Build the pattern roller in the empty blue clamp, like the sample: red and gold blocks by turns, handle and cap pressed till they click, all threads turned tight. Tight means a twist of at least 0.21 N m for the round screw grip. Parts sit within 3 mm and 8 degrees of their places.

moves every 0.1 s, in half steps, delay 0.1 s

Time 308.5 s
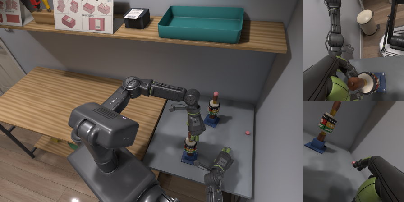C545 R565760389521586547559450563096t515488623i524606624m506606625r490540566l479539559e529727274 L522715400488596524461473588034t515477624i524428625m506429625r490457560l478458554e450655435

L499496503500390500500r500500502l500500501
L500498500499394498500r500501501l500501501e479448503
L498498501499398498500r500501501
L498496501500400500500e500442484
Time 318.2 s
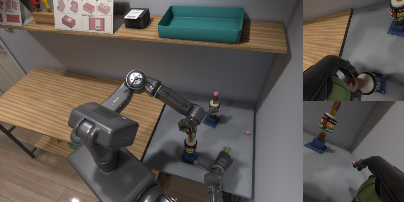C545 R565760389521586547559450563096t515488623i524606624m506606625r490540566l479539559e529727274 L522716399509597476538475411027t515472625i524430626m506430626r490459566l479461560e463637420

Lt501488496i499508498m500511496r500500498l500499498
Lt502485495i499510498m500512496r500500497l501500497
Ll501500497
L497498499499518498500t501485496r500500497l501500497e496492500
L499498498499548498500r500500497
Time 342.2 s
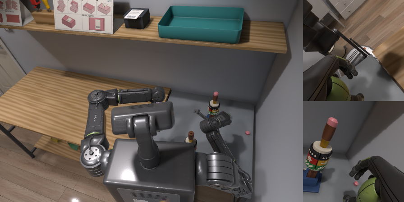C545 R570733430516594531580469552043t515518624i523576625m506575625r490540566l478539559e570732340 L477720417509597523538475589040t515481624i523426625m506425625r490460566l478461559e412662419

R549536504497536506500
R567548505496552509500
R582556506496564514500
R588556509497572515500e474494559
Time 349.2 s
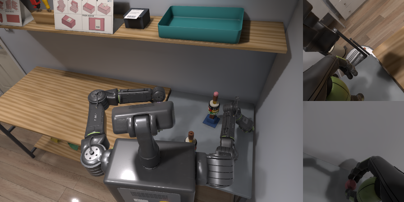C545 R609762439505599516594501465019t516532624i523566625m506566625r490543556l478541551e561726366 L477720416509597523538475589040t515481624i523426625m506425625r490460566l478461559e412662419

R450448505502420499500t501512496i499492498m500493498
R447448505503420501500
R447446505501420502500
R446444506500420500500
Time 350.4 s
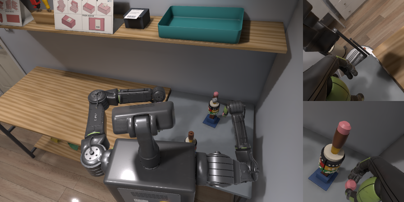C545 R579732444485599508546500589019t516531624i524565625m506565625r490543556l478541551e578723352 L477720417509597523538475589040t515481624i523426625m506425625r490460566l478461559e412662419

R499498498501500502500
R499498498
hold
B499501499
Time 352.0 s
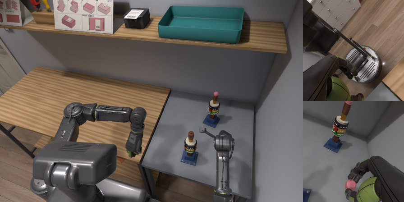C545 R555731391486598512563499578019t516531624i524565625m506566625r490543556l478541551e537723301 L449720383514597521555475579040t515481624i523426625m506425625r490460566l478461559e387662399

B491508494
hold
hold
hold
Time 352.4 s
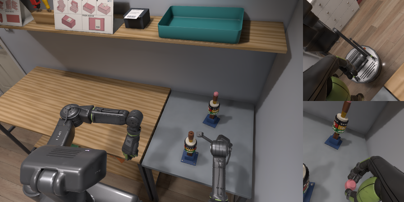C545 R555732388486598512564500577019t516531624i524565625m506566625r490543556l478541551e534723298 L449720383514597521556475579040t515481624i523426625m506425625r490460566l478461559e386662398

hold
hold
hold
hold
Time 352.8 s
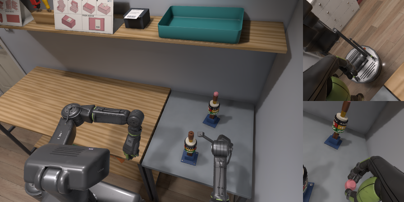C545 R554732388486598512564500577019t516531624i524565625m506566625r490543556l478541551e534723298 L448720382514597521556475579040t515481624i523426625m506425625r490460566l478461559e386662398

hold
hold
hold
Re520486491
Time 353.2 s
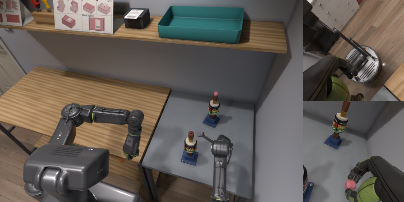C545 R555732388486598512564500577019t516531624i524565625m506566625r490543556l478541551e534723298 L449720382514597521556475579040t515481624i523426625m506425625r490460566l478461559e386662398

Re543468478
Rm500495498e553456472
Re552450475
Re549448477
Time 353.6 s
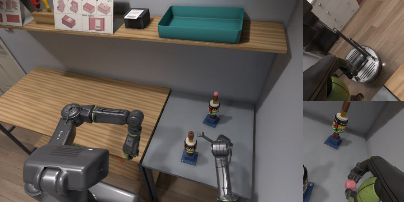C545 R554732388487598512564500577019t516531624i524565625m506565625r490543556l478541551e545714292 L449720382514597521556475579040t515481624i523426625m506425625r490460566l478461559e386662398

Re545446481
Re539446484
Re534450487
R498498497
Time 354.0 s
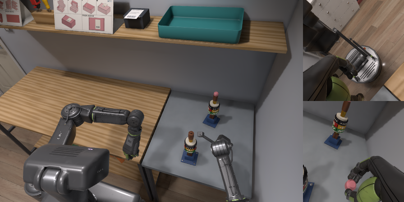C545 R554732388487598512564500577019t516531624i524565625m506565625r490543556l478541551e553703289 L449720382514597521556475579040t515481624i523426625m506425625r490460566l478461559e386662398

hold
hold
hold
R481486504500496500500
R464468509500492500500
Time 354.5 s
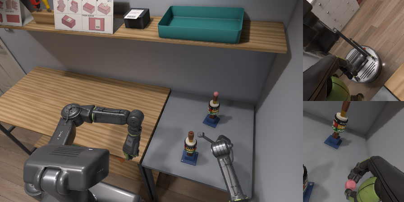C545 R554732388486598512564500577019t516531624i524565625m506565625r490543556l478541551e554702289 L449720382514597521556475579040t515481624i523426625m506425625r490460566l478461559e386662398

R448442518500486500500
R439418523500478500500
R434402529499472498500
R431400533499468498500
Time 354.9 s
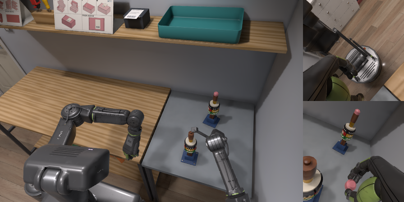C545 R543718392485598510553500585019t516531624i524565625m506565625r490543556l478541551e554699299 L448720382514597521556475579040t515481624i523426625m506425625r490460566l478461559e386662398

R423414535500468500500
R420436534500472500500e485478571
R435470523500484500500
R455498510
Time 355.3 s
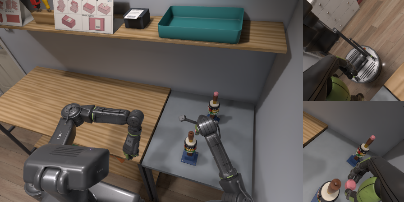C545 R527702400484599506534499594019t516531624i524565625m506565625r490543556l478541551e551695313 L448720382514597521556475579040t515481624i523426625m506425625r490460566l478461559e386662398

R476506502
R491500500
hold
hold
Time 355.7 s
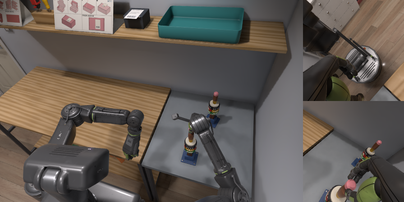C545 R523703400484598506533500594019t516531624i524565625m506565625r490543556l478541551e550696315 L449720382514597521556475579040t515481624i523426625m506425625r490460566l478461559e386662398

R498508497
R499518494501500497500
R499514494500500496500
R498506497
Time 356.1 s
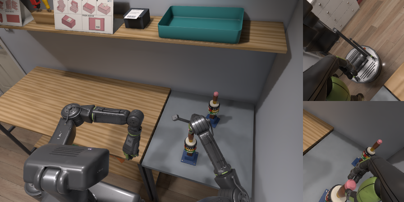C545 R523706400485599506533499594019t516531624i524565625m506565625r490543556l478541551e550697313 L448720382514597521556475579040t515481624i523426625m506425625r490460566l478461559e386662398

R499502498
R497504499
R497506499
R496508498
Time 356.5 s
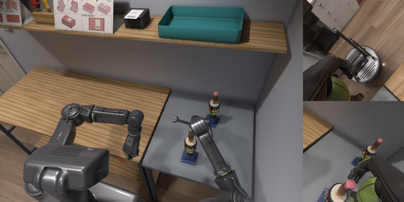C545 R523707400486599506533499594019t516531624i524565625m506565625r490543556l478541551e550698313 L448720382514597521556475579040t515481624i523426625m506425625r490460566l478461559e386662398

Rt502510497i499496499m500495498
Rt502512497i498495499m500494498
Rt501509498i499496499m500495498
hold
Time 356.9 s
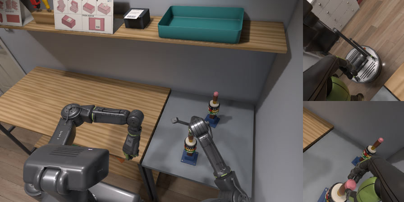C545 R523708400485599506533499594019t518531624i523565626m507565625r490543556l478541551e550698312 L449720382514597521556475579040t515481624i523426625m506425625r490460566l478461559e386662398

Rm500496498
hold
hold
hold
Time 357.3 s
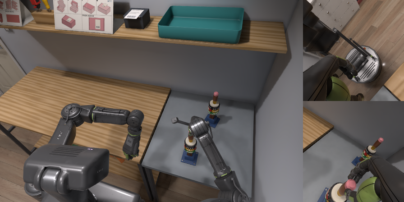C545 R523708400485599506533499594019t518531624i524565626m507565624r490543556l478541551e550698312 L448720382514597521556475579040t515481624i523426625m506425625r490460566l478461559e386662398

hold
Rt500505499i499498500m500498500
Rt500501500i500499500m500499500
Rt500498500i500502500m500502500
Rt500496500i500504500m500504500
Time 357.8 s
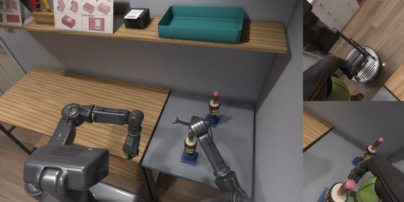C545 R523708400485599506533499594021t517530624i524566626m507565625r490543556l478541551e550698312 L448720382514597521556475579040t515481624i523426625m506425625r490460566l478461559e386662398

Rt499493500i500507500m500507500r500499502l500499501
Ri500505500m500505500r500499504l501497503
Rt498496500l500498505
Ri500500499r500499506
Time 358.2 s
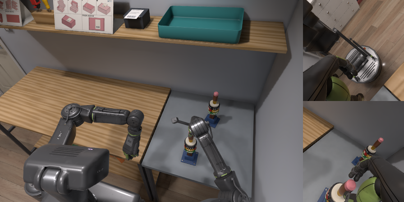C545 R523708400485599506533499594034t517523624i524572626m507572625r490542559l479539553e550698312 L448720382514597521556475579040t515481624i523426625m506425625r490460566l478461559e386662398

R496490498l500500502
R496478498r500499505l501500502
R500472507r500500502
R505476520501500502500r500500502l500500502
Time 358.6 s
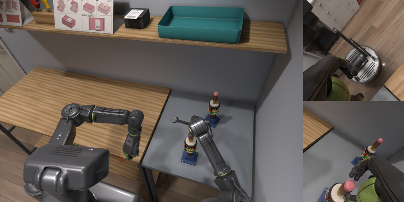C545 R523706400485599506533499594035t515522624i524572625m507572625r490540565l479539557e550697314 L449720382514597521556475579040t515481624i523426625m506425625r490460566l478461559e386662398

R506484527l500500502
R508492526501500502500
R504500519501500502500
R500504509
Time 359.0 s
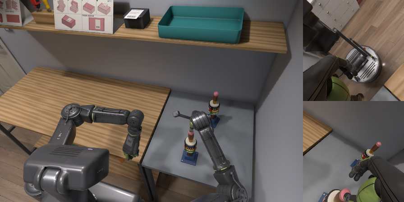C545 R525703405484599506533500594035t515522624i524572625m507572625r490541566l479539559e548695318 L448720382514597521556475579040t515481624i523426625m506425625r490460566l478461559e386662398

R498508501
R498510497l500500501
R498514497500500500500
R499522498
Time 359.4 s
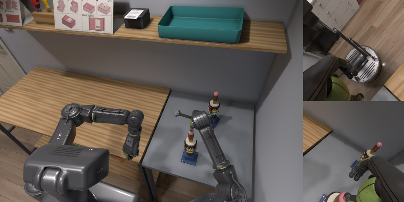C545 R525704406484598507533499594034t515523624i524572625m507572625r490541566l478539559e548696317 L448720382514597521556475579040t515481624i523426625m506425625r490460566l478461559e386662398

R499522498t500499500
R499522498t499498501
hold
R497522499t499497501
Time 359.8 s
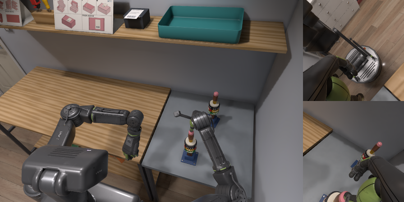C545 R525705406483598507533499594034t516523624i524572625m507572625r490541566l478539560e548696317 L448720382514597521556475579040t515481624i523426625m506425625r490460566l478461559e386662398

hold
Rt499497501
hold
R498518497
R498508497
R499498498
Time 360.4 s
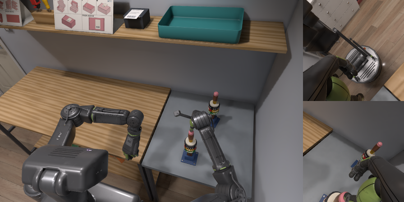C545 R525705406483598506533500594035t515523624i524572625m507572625r490541566l478539560e548696318 L448720382514597521556475579040t515481624i523426625m506425625r490460566l478461559e386662398

R498490497t498497501
R495488487
R488488470t499500500
R485498465t501502499
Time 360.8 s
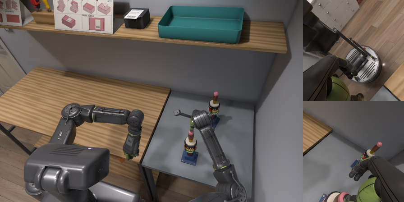C545 R525703405483598506533500594038t514520625i524572625m507572625r490541566l478539560e549696316 L449720382514597521556475579040t515481624i523426625m506425625r490460566l478461559e386662398

R487508473
R493518483
R496526493
R497524499
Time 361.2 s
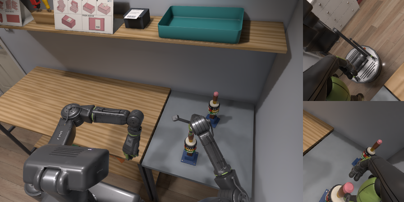C545 R523706400484598506533499594035t515522624i524572625m507572625r490541566l478539560e550698312 L448720382514597521556475579040t515481624i523426625m506425625r490460566l478461559e386662398

hold
hold
hold
Rt500504500i500497500m500496500
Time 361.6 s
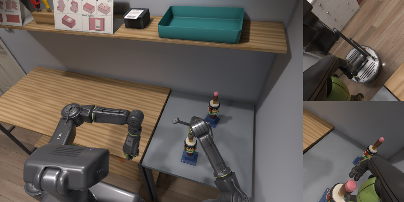C545 R523709400483598506533499594035t515522624i524572625m507572625r490541566l478539560e549699312 L448720382514597521556475579040t515481624i523426625m506425625r490460566l478461559e386662398

hold
Rt500504500i500496500m500496500
Rt500504500i500497500m500496500
Ri500497500m500496500
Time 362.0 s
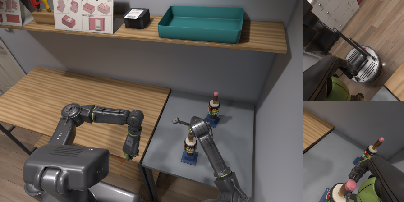C545 R523709400483598506533499594025t515527624i524567625m507566625r490541566l478539560e549699312 L449720382514597521556475579040t515481624i523426625m506425625r490460566l478461559e386662398

Rt500504500i500497500m500496500
Rt500504500i500497500m500501500
Rt500499500i500497500
Ri500499500
Rt500503499m500497500r500500499l501500499
Rr500500498l501501498
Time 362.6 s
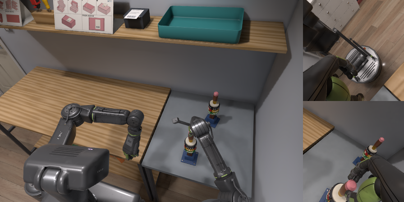C545 R523709400483598506533499594022t515529624i524565625m507566625r490541566l479539559e549699312 L449720382514597521556475579040t515481624i523426625m506425625r490460566l478461559e386662398

R499494498r500500497
R499490498l500501498
R499488498r500500498
R496488498
R496492498
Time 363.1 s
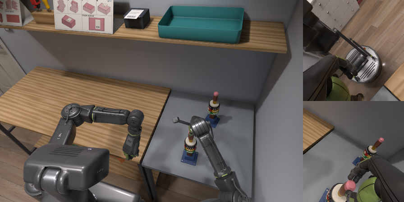C545 R523708400483598506533499594021t515529624i524565625m507566626r490541563l479540557e550698312 L449720382514597521556475579040t515481624i523426625m506425625r490460566l478461559e386662398

hold
hold
Rt500499500i500502500m500501499
R497498499500502500500t500489501i500511501m500510500r500500501l500499501
Rt500478501i500521501m500520500r500500502l500499502
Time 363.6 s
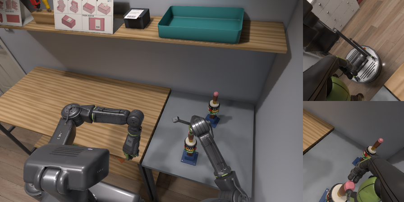C545 R523707400483598506534500594025t515528624i524568625m507568625r490541563l479540557e550698313 L449720382514597521556475579040t515481624i523426625m506425625r490460566l478461559e386662398

R498494497t500476500i500521500m500521500l500499502
R496480489r500500502l500500502
R492464477500498500500
R481456446r500500501
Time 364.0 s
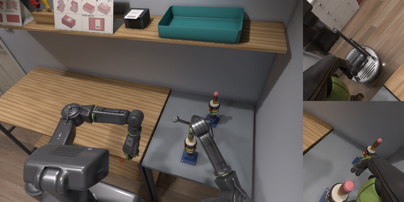C545 R522703398483598506533500594069t515505624i524589625m507589625r490540565l478539560e550697312 L449720382514597521556475579040t515481624i523426625m506425625r490460566l478461559e386662398

R470456416
R465468398
R465484398e522490446
R472494419
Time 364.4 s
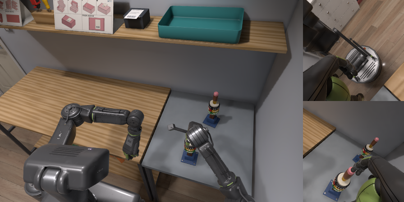C545 R516697378484598507533499594070t515504624i524589625m507589625r490540566l478539560e555695303 L448720382514597521556475579040t515481624i523426625m506425625r490460566l478461559e386662398

R481498446
R490500474
hold
hold
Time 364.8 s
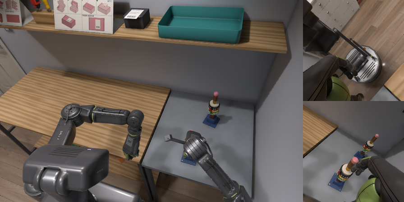C545 R514697371483598506533499594070t515504624i524589625m507589625r490540566l478539560e556694299 L449720382514597521556475579040t515481624i523426625m506425625r490460566l478461559e386662398

hold
hold
R496498498
hold
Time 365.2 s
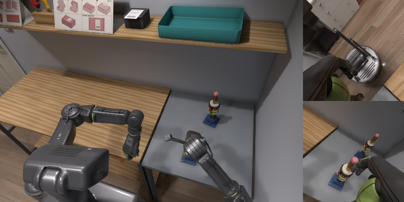C545 R514697371483598506533500594070t515504624i524589625m507589625r490540566l478539560e556694299 L449720382514597521556475579040t515481624i523426625m506425625r490460566l478461559e386662398

hold
hold
R497498499
hold
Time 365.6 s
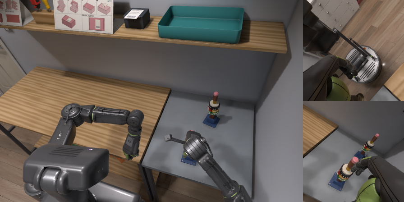C545 R514697371483598506533500594070t515504624i524589625m507589625r490540566l478539560e556694299 L449720382514597521556475579040t515481624i523426625m506425625r490460566l478461559e386662398

done
